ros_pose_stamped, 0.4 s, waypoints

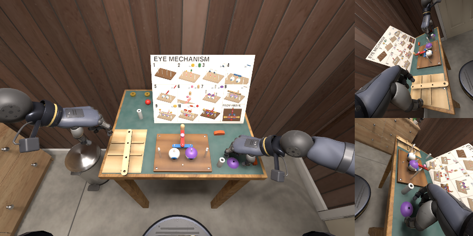R 374 -222 896, 0 0 -100, 50 87 0, 32, tips 15 14 124, 15 79 126, 6 43 74, -10 40 66, -21 39 60. L 388 251 1033, 0 0 -100, -50 87 0, 32, tips 15 -14 125, 15 -79 126, 6 -43 74, -10 -40 66, -22 -39 59. Base. Head 0 52. Camera 125 0 1472, 61 0 -79, 0 -100 0
right_pose: {position: {x: 0.3741, y: -0.2224, z: 0.8961}, orientation: {x: 0.258, y: 0.966, z: -0.001, w: 0.001}}
right_gripper: {position: 0.0320}
right_thumb: {thumb_x: 0.0154, thumb_y: 0.0140, thumb_z: 0.1243}
right_index: {index_x: 0.0150, index_y: 0.0788, index_z: 0.1256}
right_middle: {middle_x: 0.0064, middle_y: 0.0431, middle_z: 0.0741}
right_ring: {ring_x: -0.0100, ring_y: 0.0400, ring_z: 0.0657}
right_little: {little_x: -0.0213, little_y: 0.0395, little_z: 0.0595}
left_pose: {position: {x: 0.3878, y: 0.2510, z: 1.0331}, orientation: {x: -0.259, y: 0.966, z: -0.001, w: 0.002}}
left_gripper: {position: 0.0323}
left_thumb: {thumb_x: 0.0150, thumb_y: -0.0139, thumb_z: 0.1248}
left_index: {index_x: 0.0149, index_y: -0.0789, index_z: 0.1256}
left_middle: {middle_x: 0.0062, middle_y: -0.0435, middle_z: 0.0739}
left_ring: {ring_x: -0.0101, ring_y: -0.0404, ring_z: 0.0659}
left_little: {little_x: -0.0216, little_y: -0.0389, little_z: 0.0593}
base: {forward: 0.0000, left: 0.0000, turn_left: 0.000}
head: {pan: 0.001, tilt: 0.909}

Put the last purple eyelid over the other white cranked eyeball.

right_pose: {position: {x: 0.3748, y: -0.2220, z: 0.8763}, orientation: {x: 0.258, y: 0.966, z: -0.001, w: 0.001}}
right_index: {index_x: 0.0150, index_y: 0.0789, index_z: 0.1256}
right_middle: {middle_x: 0.0063, middle_y: 0.0431, middle_z: 0.0742}
right_ring: {ring_x: -0.0099, ring_y: 0.0400, ring_z: 0.0650}
right_little: {little_x: -0.0210, little_y: 0.0395, little_z: 0.0596}
left_pose: {position: {x: 0.3876, y: 0.2512, z: 1.0332}, orientation: {x: -0.259, y: 0.966, z: -0.001, w: 0.002}}
left_gripper: {position: 0.0329}
left_thumb: {thumb_x: 0.0151, thumb_y: -0.0137, thumb_z: 0.1248}
left_index: {index_x: 0.0150, index_y: -0.0791, index_z: 0.1256}
left_ring: {ring_x: -0.0102, ring_y: -0.0406, ring_z: 0.0658}
left_little: {little_x: -0.0210, little_y: -0.0391, little_z: 0.0586}
head: {pan: 0.000, tilt: 0.907}
